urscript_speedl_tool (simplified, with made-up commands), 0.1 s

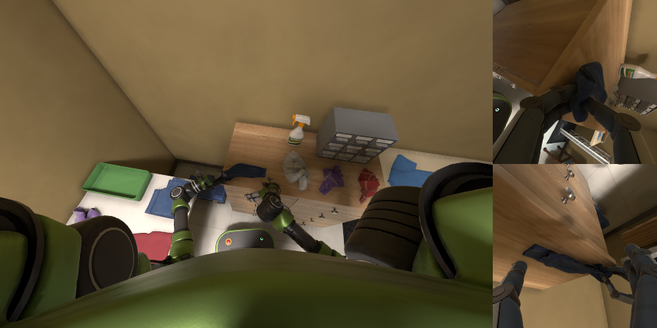R 63 776 265, -33 85 42, -75 3 -66, 126, tips 0 -75 145, 12 74 146, -12 74 147. L -123 830 343, 68 57 45, 48 -82 32, 0, tips 0 13 145, 12 -4 146, -12 -5 146. Base. Camera 1015, 0 89 46, 100 0 0

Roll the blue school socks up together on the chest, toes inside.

right: speedl(in_tool([0.000, 0.000, 0.000, 0.00, 0.00, 0.00]), a=5)
right: rq_move(0)
right: set_thumb([0.000, 0.000, 0.000])
right: set_index([0.000, 0.000, 0.000])
right: set_middle([0.000, 0.000, 0.000])
left: speedl(in_tool([-0.002, -0.004, 0.004, 0.29, 0.01, 0.01]), a=5)
left: rq_move(255)
left: set_thumb([0.000, 0.000, 0.000])
left: set_index([0.000, 0.000, 0.000])
left: set_middle([0.000, 0.000, 0.000])
set_base([0.000, 0.000, 0.00])
